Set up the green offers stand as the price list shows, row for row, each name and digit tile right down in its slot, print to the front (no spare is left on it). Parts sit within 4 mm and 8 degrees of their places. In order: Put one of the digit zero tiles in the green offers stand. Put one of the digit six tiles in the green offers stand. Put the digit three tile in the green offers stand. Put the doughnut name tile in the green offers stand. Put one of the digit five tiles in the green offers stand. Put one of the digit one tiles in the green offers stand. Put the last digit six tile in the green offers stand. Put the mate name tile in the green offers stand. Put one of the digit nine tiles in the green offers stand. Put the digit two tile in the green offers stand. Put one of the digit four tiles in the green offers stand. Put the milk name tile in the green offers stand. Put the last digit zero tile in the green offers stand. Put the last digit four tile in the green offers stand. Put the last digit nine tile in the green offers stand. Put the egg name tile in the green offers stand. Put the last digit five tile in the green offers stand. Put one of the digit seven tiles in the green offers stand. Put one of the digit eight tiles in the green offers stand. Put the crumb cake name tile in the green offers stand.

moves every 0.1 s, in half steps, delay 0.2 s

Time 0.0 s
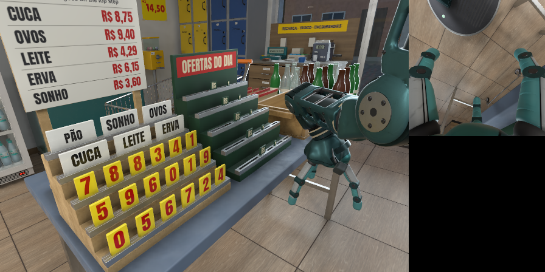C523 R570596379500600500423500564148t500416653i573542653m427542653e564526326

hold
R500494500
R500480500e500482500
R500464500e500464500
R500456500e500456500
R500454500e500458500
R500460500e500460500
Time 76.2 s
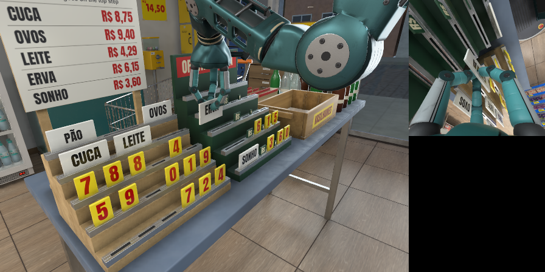C523 R504542400495600504477503403000t500494648i511506650m495503648e545508337

R547520512
R528518507
R511516502
R503508501
hold
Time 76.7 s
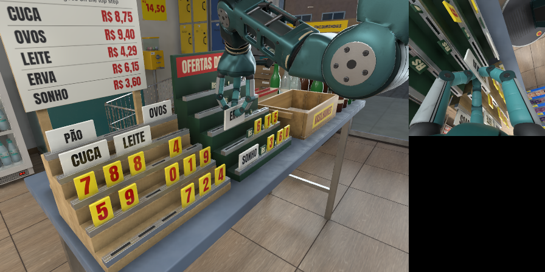C523 R518547403495600504478503403000t500494648i511506650m495503648e553511333

hold
R500514500495502498500
R500528500492502496500
R501538502493500498500
R500542500494500500500
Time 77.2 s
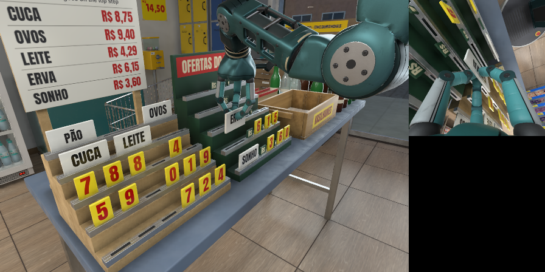C523 R518550403496600502477501403000t500494648i511506650m495503648e553511333

R500538500
R500528500
R500518500
R500512500
R500512500
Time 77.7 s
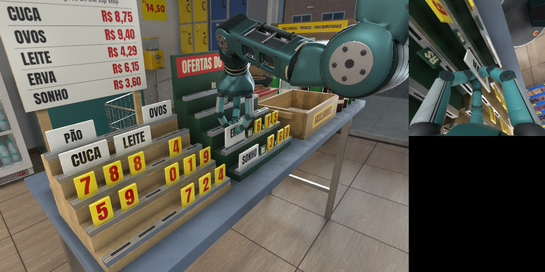C523 R518560403497600498477497403000t500494648i511506650m495503648e553511334

R500512500
R500506500
hold
hold
R500506500
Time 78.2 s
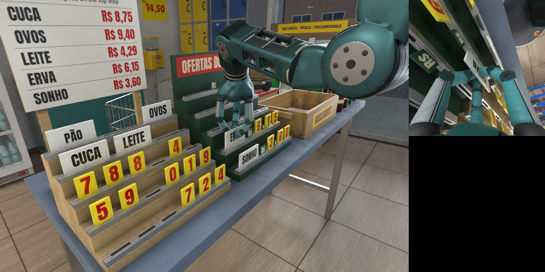C523 R518562403497600498477498403000t500494648i511506650m495503648e553511333

R500510500t500521485i465480469m529483473
R500508500t500514490i472484479m522488482
R500504500t500500499i490494494m505497496
R500502500t500489504i504502501m491505503
Rt500488504i505503502m489506504
Rt500488505i506503502m488507505
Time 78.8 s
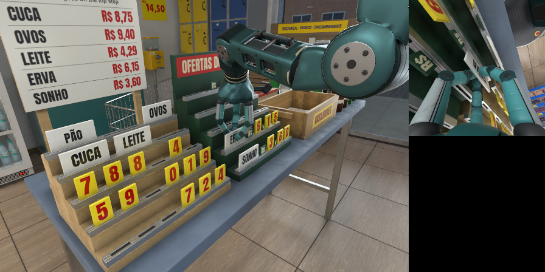C523 R518564403497600498477498403001t500493648i511506651m494503649e553511333

Rt500495502
Rt500499500i501501500m498501500
R500496500
R500488500t500501500
R499478498t500501500m501499500
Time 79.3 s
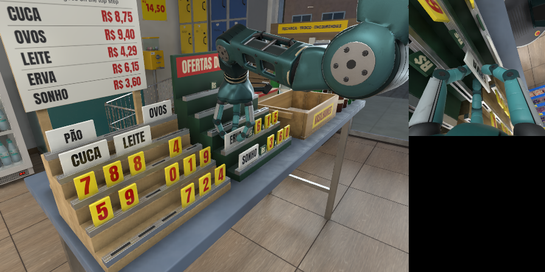C523 R518564403497600498477498403023t500480653i517510653m482510653e553511333

R493466494
R485458484
R465468464502500499500
R447486445504500500500
R436496432507498502500
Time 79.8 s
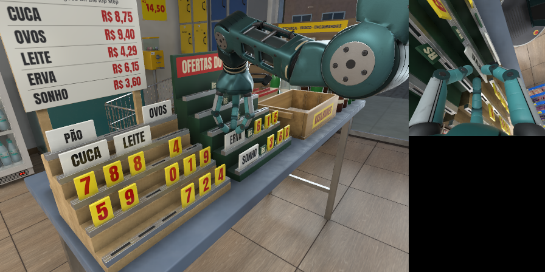C523 R516557402496600499477498403021t500482653i516509652m484509652e553511333

R435502430508498504500
R446508441505500502500
R460512455
R473516474
R487516488
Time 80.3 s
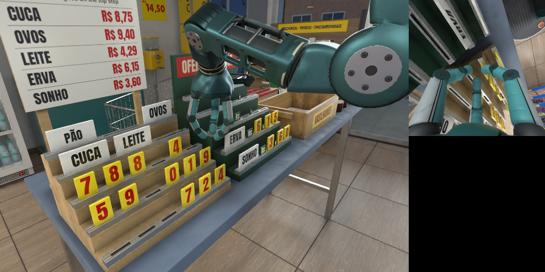C523 R501556385495600505477504403020t500482652i516509652m484509652e552512327

hold
R499502498
hold
R500500500
R500502500
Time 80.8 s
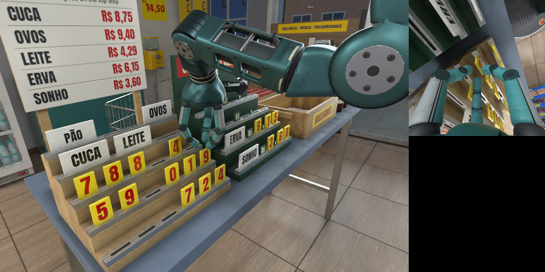C523 R497558381495600505477503403020t500482652i516509652m484509652e551512326

R500512500
R500524500
R500532500
R500532500t500503500i498499500m502499500
R500522500t500503498i496498498m504498498
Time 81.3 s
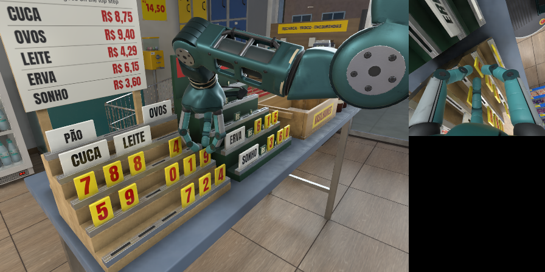C523 R497562381495600504477503403020t500482652i516509652m484509652e551512326

R500510500t500513494i483490491m517490491
Rt500502500i498499500m502499500
Rt500508497i490494495m510494495
Rt500515492i478488485m519489486
Rt500525482i467481470m531482471
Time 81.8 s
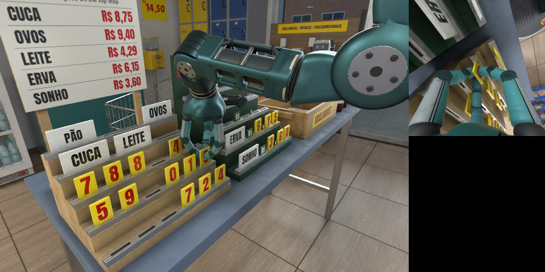C523 R497566381495600504477503403007t500488650i512507651m491505650e551512326

Ri467481470
R500492500t500523484i466480470m529483473
R500480500
R501460502
R501444504
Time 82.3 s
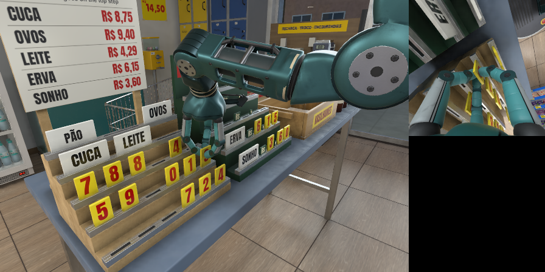C523 R497565381495600504477503403000t500494648i511506650m494503648e551512326

R510432515
R523430532
R539442552500500500500
R549458569
R557472577
